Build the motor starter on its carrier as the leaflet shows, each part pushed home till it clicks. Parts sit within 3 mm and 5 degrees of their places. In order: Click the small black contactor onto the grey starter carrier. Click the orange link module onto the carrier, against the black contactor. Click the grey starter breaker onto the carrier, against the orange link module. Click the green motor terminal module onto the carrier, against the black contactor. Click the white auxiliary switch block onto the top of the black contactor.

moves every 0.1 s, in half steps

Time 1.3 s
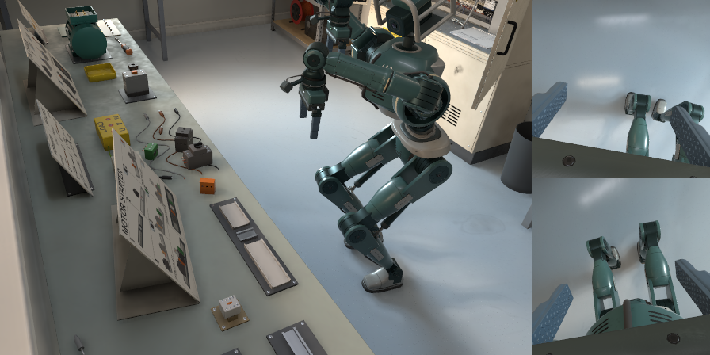C536 R571661644500600499481501598110e562621717 L542675548500600500481500598110e613636532

hold
B503499501
B510496504
B519493508
B529490513
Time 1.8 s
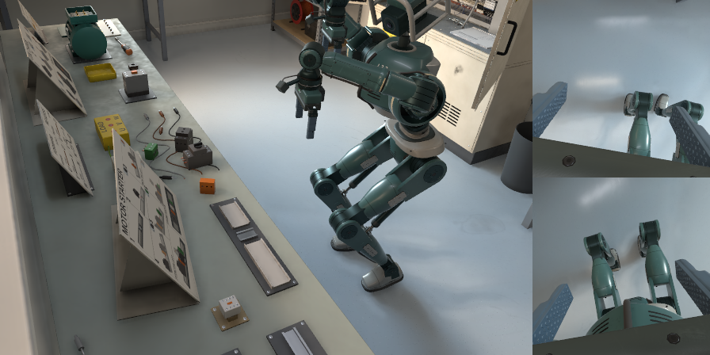C536 R565661644500600499479501598110e557621717 L538675548500600500480500598110e610636533

B538487516
B545484519
B551482522
B557481525
B561479526
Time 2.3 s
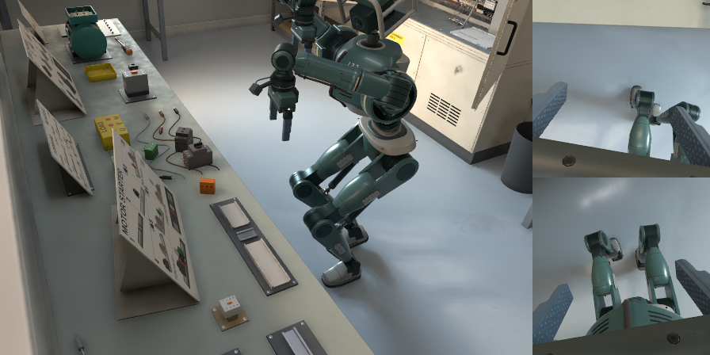C536 R537661641500600499471501596110e526621714 L519675543500600500471500596110e593636534

B563479527
B563479527
B562479527
B560479526
B556481524
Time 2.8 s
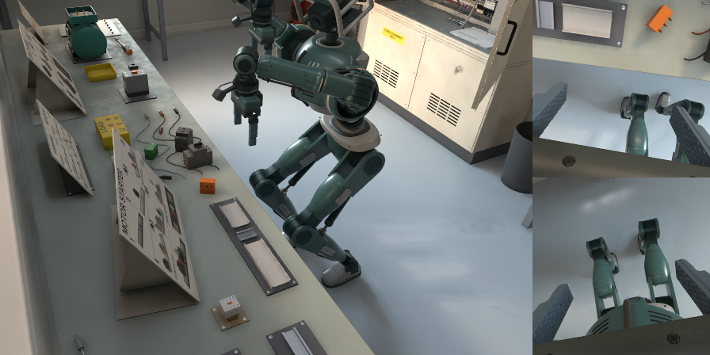C536 R503661634501600499462501592110e484621705 L494675535500600500462500592110e569636533

B551483522
B544485519
B536487516
B528490512
B519493508
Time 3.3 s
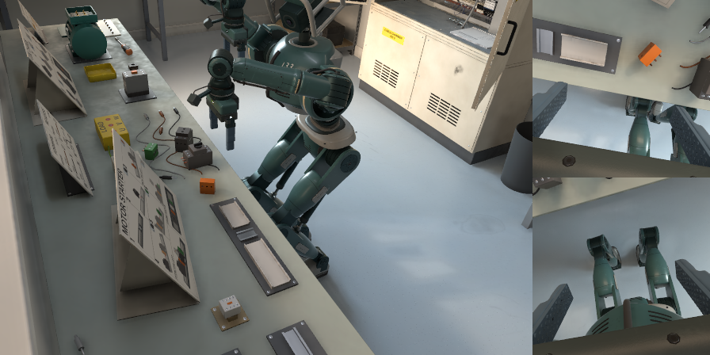C536 R482661628501600499456501590110e456621697 L480675529501600500456500590110e554636532

B509496504
hold
hold
hold
hold
hold
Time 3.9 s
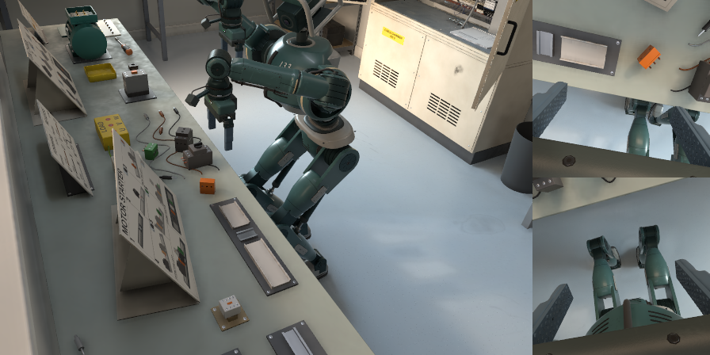C536 R481661628501600499456501590110e454621697 L479675528501600500456500590110e552636532

L499500502500500500460
L493504512500500500460
L485510526500496500463
L475518550500488500500
L464524569500478500500
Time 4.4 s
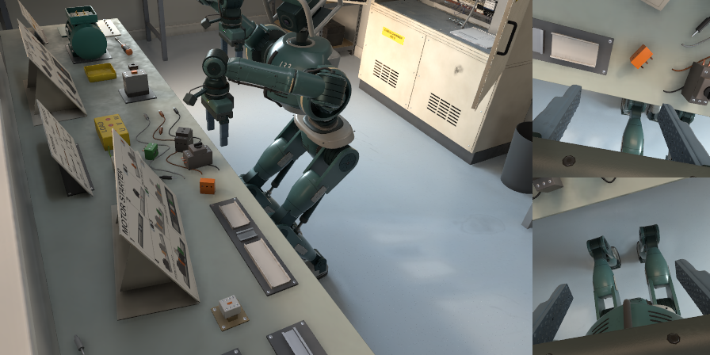C536 R481661628501600499456501590110e454621697 L476677535500600500452500588078e549635532

L457528577500472500500e461484517
L456530579500468500500e458480522
L457530581500466500500e454484525
L459530582502464501500e450486527
L457530581502464501500e449486531
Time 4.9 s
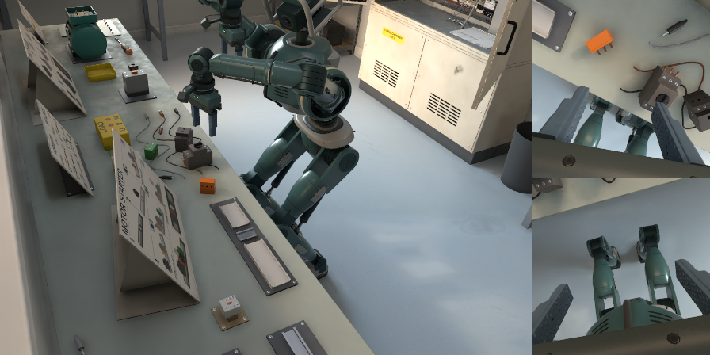C536 R481661628501600499456501590110e454621697 L465685557501600500428501569068e537631539

L457528581502466501500e447488534
L457530581500466500500e444490540
L457530581500466500500e442492543
L456528579499466502500e443494546
L458530580501466503500e445498550
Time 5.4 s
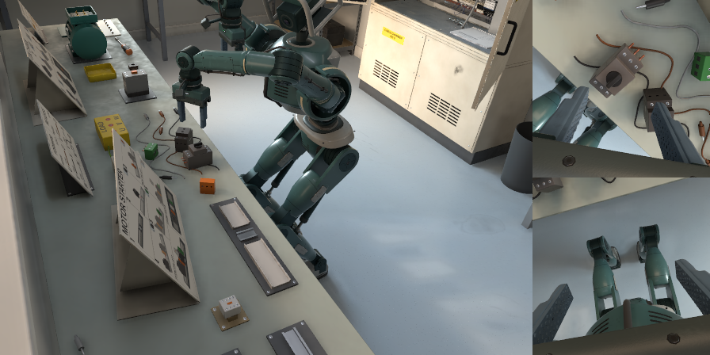C536 R481661628500600499456501590110e454621697 L454692577501600500411501545068e521628551

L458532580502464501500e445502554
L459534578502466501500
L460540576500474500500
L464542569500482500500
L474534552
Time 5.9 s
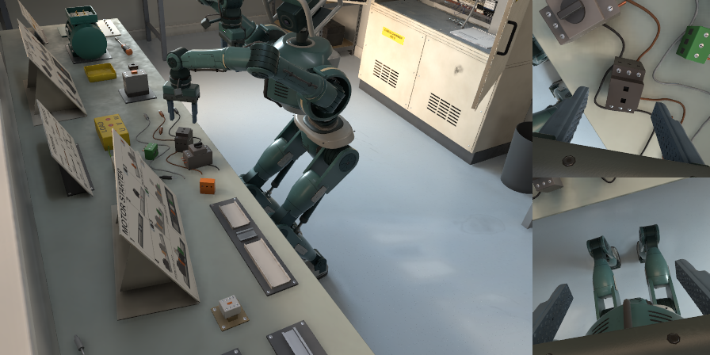C536 R481661628501600499456501590110e454621697 L442703600501600500401501516068e506631566

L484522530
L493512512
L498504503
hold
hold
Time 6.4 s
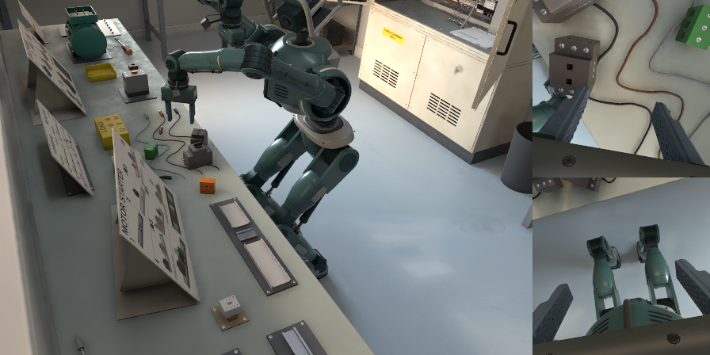C536 R481661628501600499456501590110e454621697 L440707604500600500401500515068e503633569

hold
L515502494500498500500
L535506490500496500500
L561514481500494500500e538474468
L576528478500494500500
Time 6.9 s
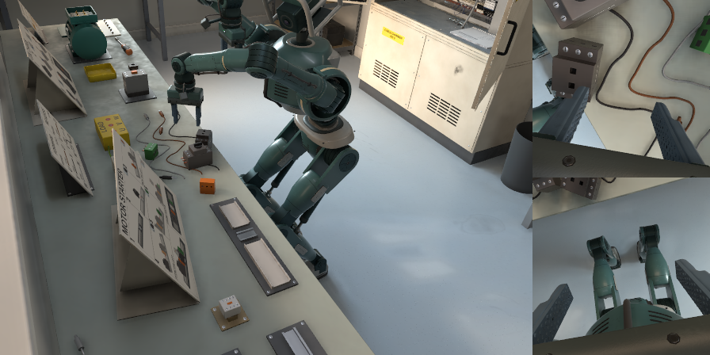C536 R481661628501600499456501590110e454621697 L445708603500600500401500513068e507630564

L558552486500496500500
L526572494500498500490
L508564498
L506576497501498498460
L498576499501498503460
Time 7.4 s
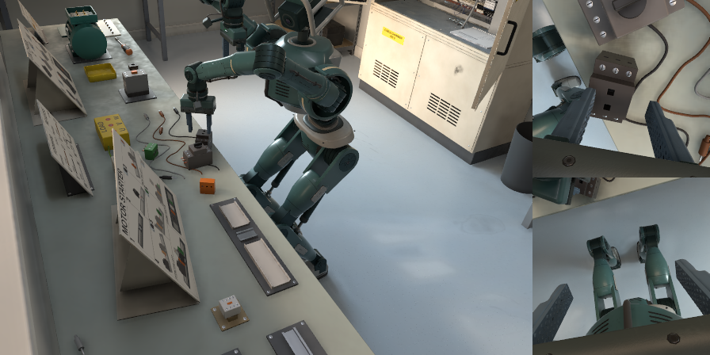C536 R482660629500600499456501590110e453621697 L457714600503600499401503511050e510630560

L490504497500500500507
hold
hold
hold
hold
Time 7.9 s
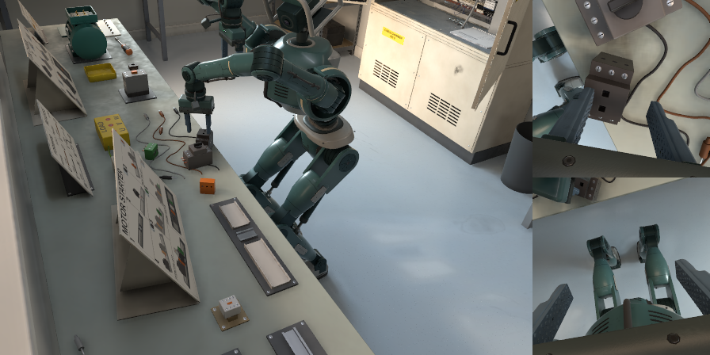C536 R481661628500600499456501590110e454621697 L455714600504600499401504511057e510631560

hold
L498494499501500503500
L498486499
L506474501502504505500
L517468503501506507515
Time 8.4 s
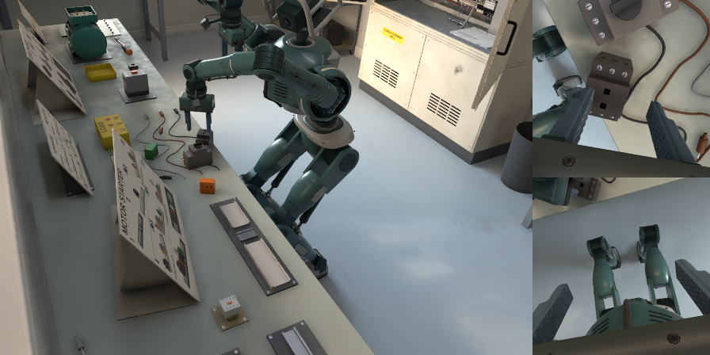C536 R481661628501600499456501590110e454621697 L456711600502600500401502512057e512629559

L521476500501506507500
L519492499e520484493
L511498501
L503500502500500500500
hold
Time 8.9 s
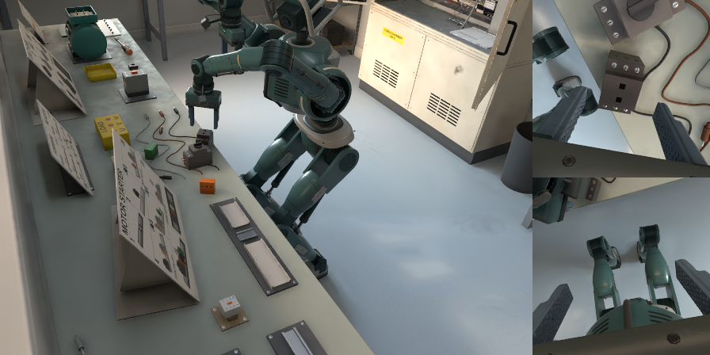C536 R481661628501600499456501590110e454621697 L460708600498600500401498515072e516626558

hold
hold
hold
L500516500
L500534500
L500556500
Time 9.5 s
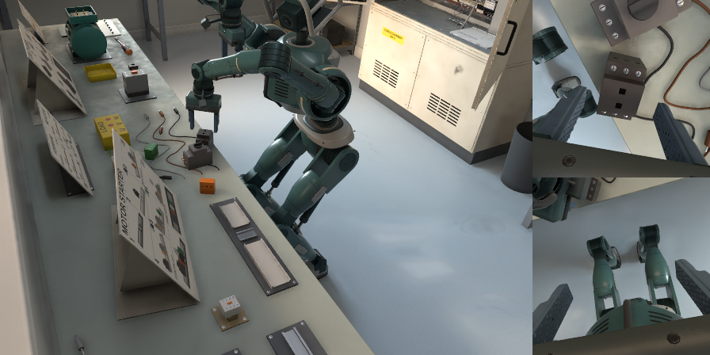C536 R481661628501600499456501590110e454621697 L460713600498600500401498515072e515627557

L500568500500500500486
L501558498
L500536500
L500518500
hold
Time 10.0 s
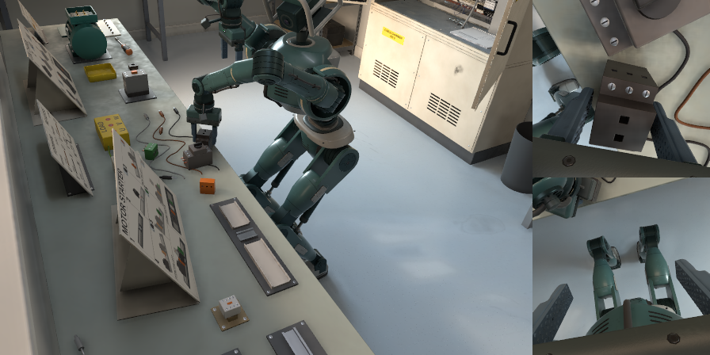C536 R481661628501600499456501590110e454621697 L460724600498600500401498515058e510632557

L500500500
L500498500500500500460
L500498500500500500460
L500500500500500500460
L500500500500500500460
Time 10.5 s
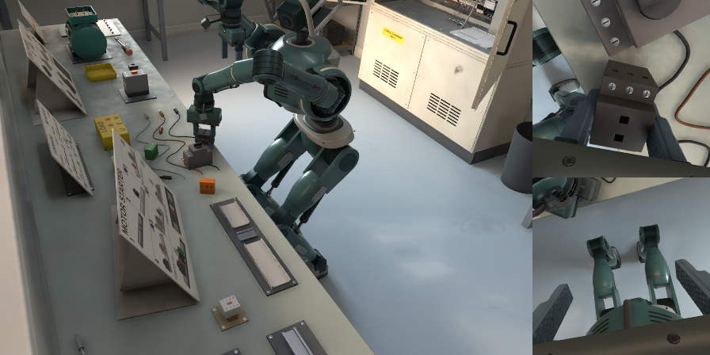C536 R481661628501600499456501590110e454621697 L460724600498600500401498515045e510632557

L500500500500500500490
L500500500500500500490
L500500500502500501490
hold
hold
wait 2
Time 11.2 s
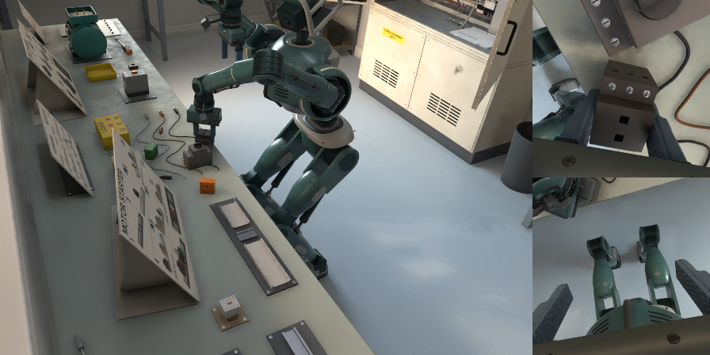C536 R481661628501600499456501590110e454621697 L460724600498600501401498515045e511632557

R495502509 L500484500e506486506
R487502520 L500462500e514478503
R475504537 L501428498
R466506550502500501500 L503404490
R459508557 L512402466500498500500
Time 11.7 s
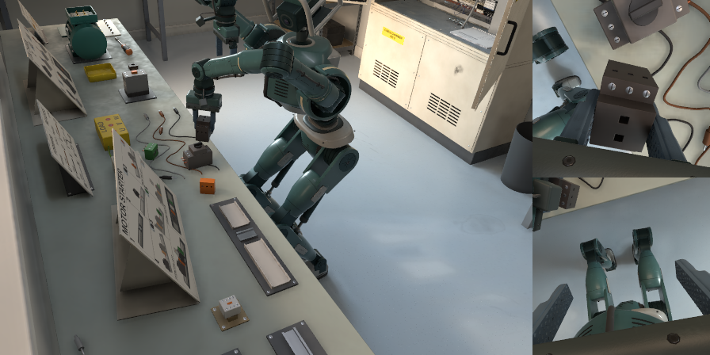C536 R475662637500600500456500590110e451624705 L461707598498600501401498515045e516627556

R461506554 L523418442498494499500
R473504540 L531448419500490500500e568486460
R484504525 L535476403500486500500e572498453
R491502511 L539492396500482500500e569522442
L540498394498482499500e567540437
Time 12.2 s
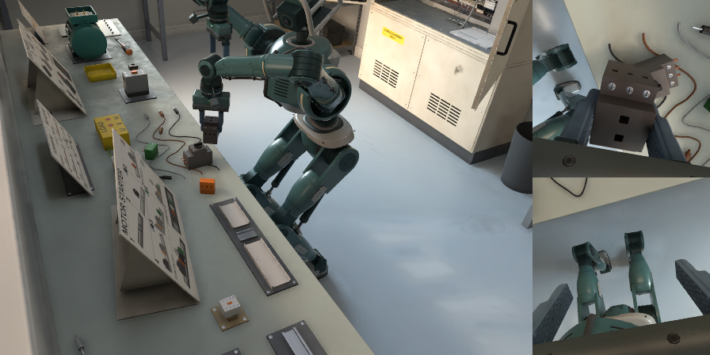C536 R469663645500600500456500590110e449628715 L470698574498600501400498502045e535626543

L540498394498482499500e566552438
L539498396498482499500e566552447
L538500395500482500500e564552455
L538500395500482500500e561546465
L539498396498482499500e558548470
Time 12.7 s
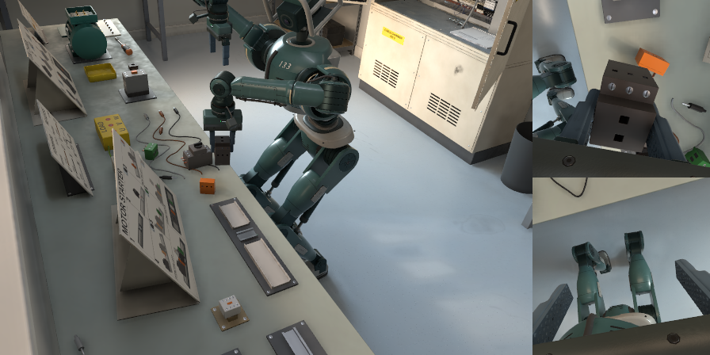C536 R469663645500600500456500590110e449628715 L480698545498600501401498486045e553640530

L539498396498482499500e552548476
L538500395500482500500e545538484
L538498395500482500500e542526491
L539498396498482499500e535520494
L539498396498482499500e525518496
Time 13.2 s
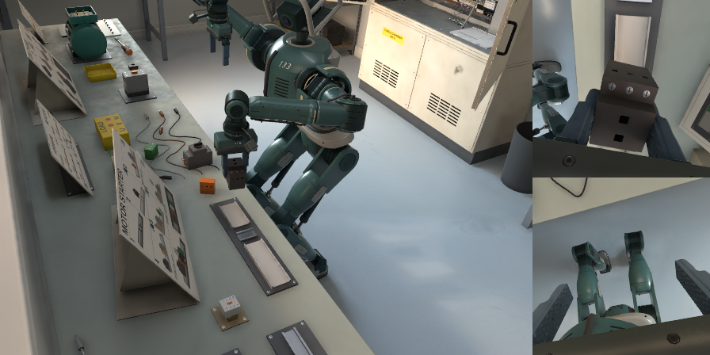C536 R469663645500600500456500590110e449628715 L491698516498600500405498469045e565649525

L538496395498482499500e520514497
L538498395497482501500e513512498
L537510400499484502500e506512497
L534528407500486500500e498520495
L522558435498490499500e498530492
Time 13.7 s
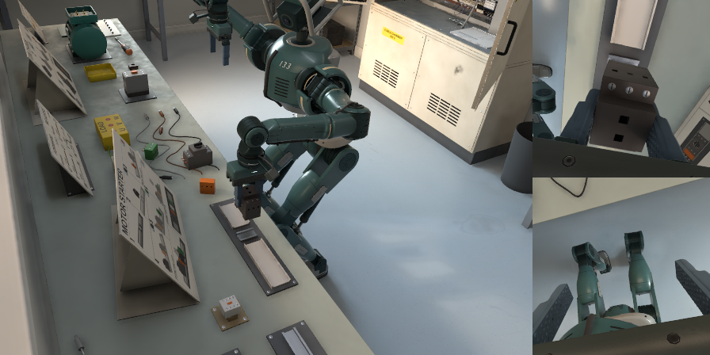C536 R469663645500600500456500590110e449628715 L501701491498600500410498456045e568654524

L511582463e501530494
L503570486
L500546496
L497522501
hold
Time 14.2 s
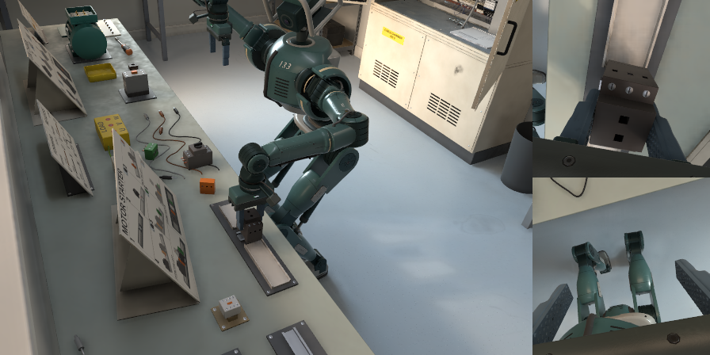C536 R469663645500600500456500590110e449628715 L502717486498600499411498454045e569659523

hold
hold
hold
L495502509
L493508517
L494514515
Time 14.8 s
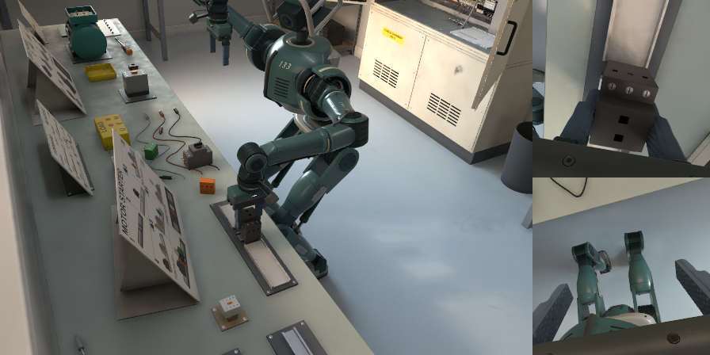C536 R469663645500600500456500590110e449628715 L501718489498600499411498454045e569660523

L496516511
L497516505
L499516502
L500516500
L500518500
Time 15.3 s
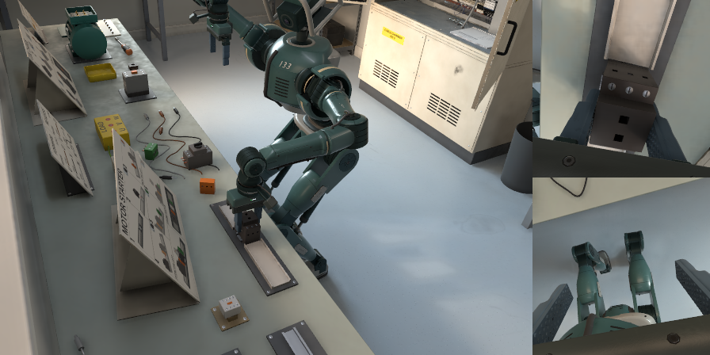C536 R469663645500600500456500590110e449628714 L501722490499600499411499454045e569661523

L498522499
L498530499
L499538497
L499544497
hold
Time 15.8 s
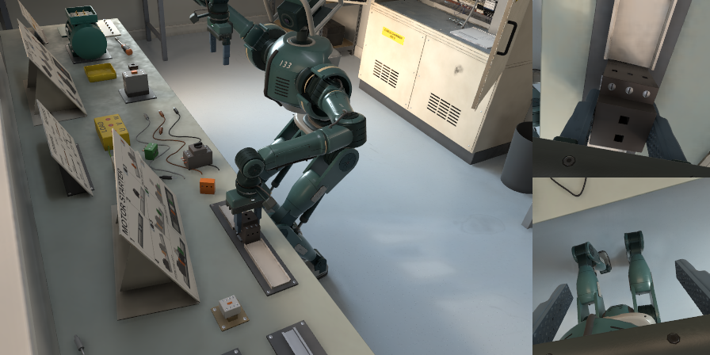C536 R470663646500600499456500590110e449628714 L501722490500600500411500454045e567661523

L499544497
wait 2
L499522497
L498502499
L498498499
hold
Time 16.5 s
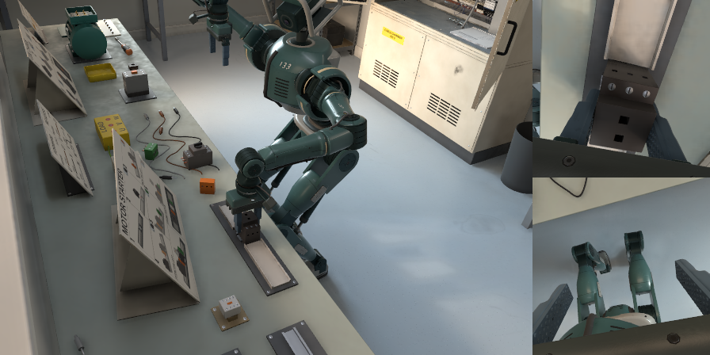C536 R469663645500600500456500590110e449628715 L501722490500600500411500454045e568661523

hold
hold
L498500499498500503523
hold
L498500499
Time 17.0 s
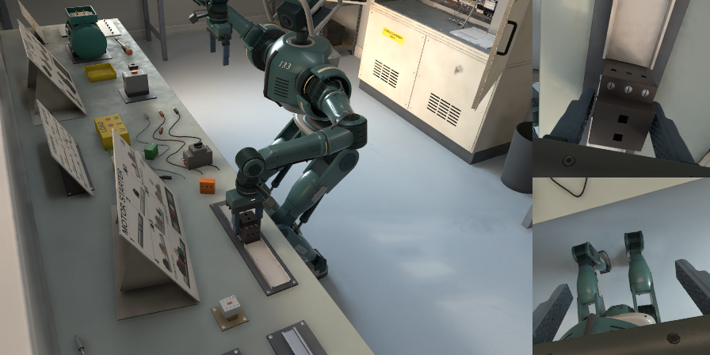C536 R469663645500600500456500590110e449628715 L501722490499600499411499454060e568661523

hold
hold
hold
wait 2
L500484500
L498464503
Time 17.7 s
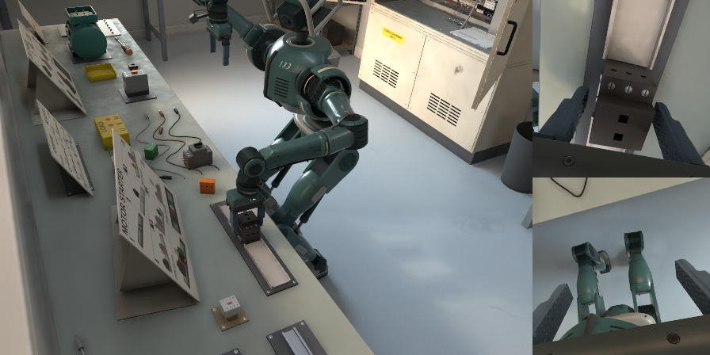C536 R469663645500600500456500590110e449628715 L501722490498600499411498454068e569661523

L490438513
L482424529500504500500
L466432552500514500500
L453454572501522498500
L446478585501528498500
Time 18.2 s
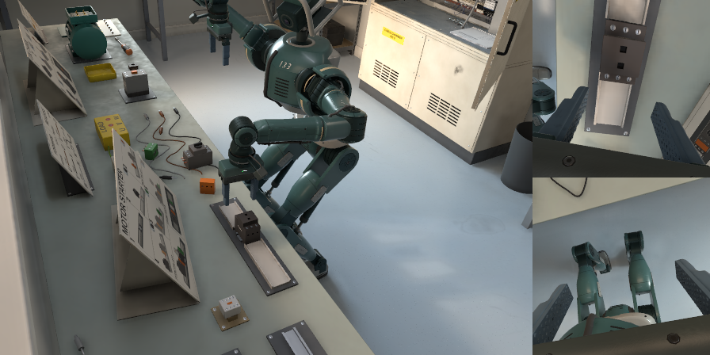C536 R469663645500600500456500590110e449628714 L493704501498600499407498463068e565656524

L444494588500530500500e466478504
L442500589502530501500e462476506
L442500589502530501500
L442504589500530500500
L443508587500528500500
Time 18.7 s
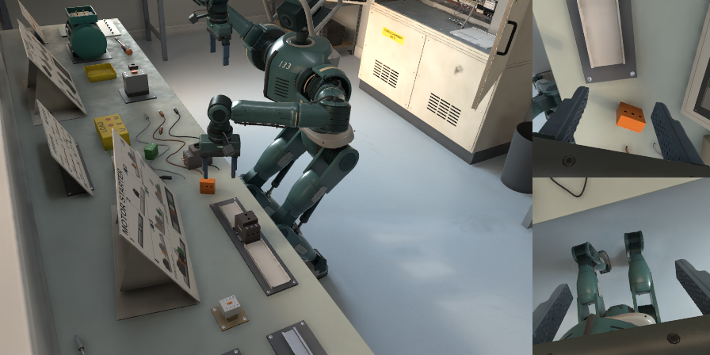C536 R469663645500600500456500590110e449628714 L478704525498600499400498491068e553650525

L448524581502524501500
L455538569502518501500
L472542542500510500500e467502507
L489536517e485502503
L498522503
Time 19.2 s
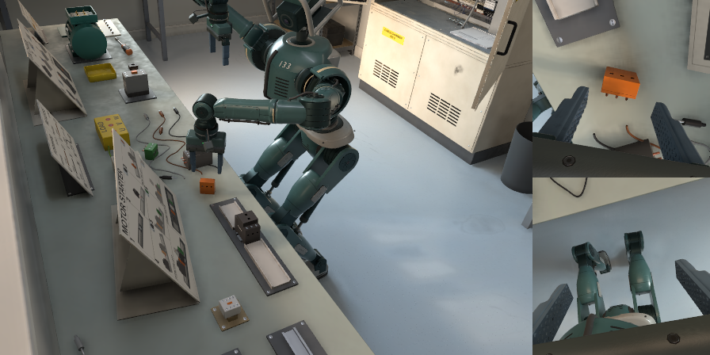C536 R469663645500600500456500590110e449628715 L468713540498600500400498505068e542650527

hold
hold
hold
hold
L500512496
L500530491
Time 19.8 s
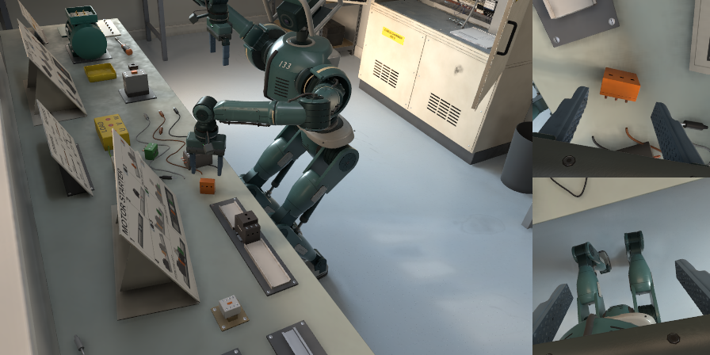C536 R469663645500600500456500590110e449628715 L468714540498600500400498505068e542651527

L501552487500502500500
L501564487500502500490
L499554493
L499536497
L500516500
